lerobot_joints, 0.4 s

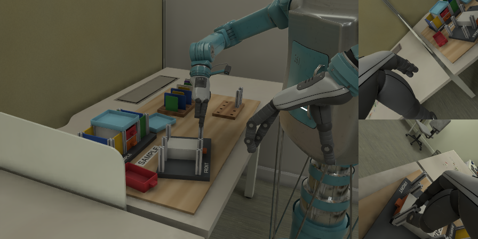R joints 56 52 -71 121 71 -50 -15, 387 -106 863, 2 6 -100, 25 97 6, 3, tips 15 34 124, 16 57 125, 6 46 62. L joints 52 119 -52 139 106 -36 -8, 329 362 1022, 0 0 -100, -87 50 0, 96, tips 15 12 123, 21 -106 124, 4 -106 125. Torso joints 296. Base. Camera 561 808 1278, -11 -91 -40, -99 11 2
{"right_j1.pos": 56.5, "right_j2.pos": 52.3, "right_j3.pos": -70.9, "right_j4.pos": 120.9, "right_j5.pos": 71.2, "right_j6.pos": -50.0, "right_j7.pos": -14.8, "right_grip.pos": 3, "right_thumb_x.pos": 15.0, "right_thumb_y.pos": 33.8, "right_thumb_z.pos": 123.7, "right_index_x.pos": 15.9, "right_index_y.pos": 57.4, "right_index_z.pos": 125.0, "right_middle_x.pos": 6.5, "right_middle_y.pos": 45.7, "right_middle_z.pos": 61.7, "left_j1.pos": 51.8, "left_j2.pos": 118.9, "left_j3.pos": -52.0, "left_j4.pos": 138.7, "left_j5.pos": 105.9, "left_j6.pos": -35.6, "left_j7.pos": -7.9, "left_grip.pos": 100, "left_thumb_x.pos": 15.2, "left_thumb_y.pos": 12.0, "left_thumb_z.pos": 123.1, "left_index_x.pos": 21.2, "left_index_y.pos": -105.7, "left_index_z.pos": 124.2, "left_middle_x.pos": 4.1, "left_middle_y.pos": -106.2, "left_middle_z.pos": 125.3, "t1.pos": 295.5, "forward.pos": 0.0, "left.pos": 0.0, "turn_left.pos": 0.0}

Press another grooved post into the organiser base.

{"right_j1.pos": 56.0, "right_j2.pos": 51.6, "right_j3.pos": -71.2, "right_j4.pos": 120.3, "right_j5.pos": 70.3, "right_j6.pos": -49.6, "right_j7.pos": -14.6, "right_grip.pos": 0, "right_thumb_x.pos": 17.0, "right_thumb_y.pos": 47.6, "right_thumb_z.pos": 119.4, "right_index_x.pos": 18.2, "right_index_y.pos": 43.2, "right_index_z.pos": 119.9, "right_middle_x.pos": 6.5, "right_middle_y.pos": 44.7, "right_middle_z.pos": 62.7, "left_j1.pos": 51.8, "left_j2.pos": 118.9, "left_j3.pos": -52.0, "left_j4.pos": 138.7, "left_j5.pos": 105.9, "left_j6.pos": -35.6, "left_j7.pos": -7.9, "left_grip.pos": 100, "left_thumb_x.pos": 15.2, "left_thumb_y.pos": 12.0, "left_thumb_z.pos": 123.1, "left_index_x.pos": 21.2, "left_index_y.pos": -105.7, "left_index_z.pos": 124.2, "left_middle_x.pos": 4.1, "left_middle_y.pos": -106.2, "left_middle_z.pos": 125.3, "t1.pos": 295.5, "forward.pos": 0.1, "left.pos": 0.0, "turn_left.pos": 0.0}
